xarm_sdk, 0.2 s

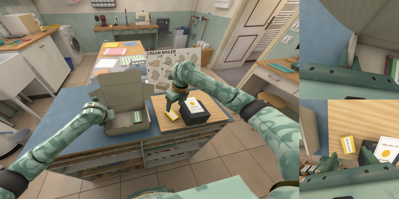R 462 -217 108, 1 0 -100, 36 -93 0, 76. L 516 152 29, 50 1 -86, 0 -100 -1, 9. Base. Head -12 46. Camera 142 -16 523, 68 -14 -72, -20 -98 0
right.set_servo_cartesian([461.7, -217.4, 107.9, 179.9, -0.3, 21.4])
right.set_gripper_position(585)
left.set_servo_cartesian([515.7, 152.2, 29.2, -179.3, -30.2, -0.4])
left.set_gripper_position(72)
base.move(0.0, 0.0, 0.0)
head.move(-11.5, 45.7)

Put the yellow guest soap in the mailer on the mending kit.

right.set_servo_cartesian([462.2, -217.3, 86.4, 179.5, 0.0, 21.4])
right.set_gripper_position(562)
left.set_servo_cartesian([516.0, 152.5, 27.2, -178.9, -29.8, -0.5])
left.set_gripper_position(62)
base.move(0.0, 0.1, 0.0)
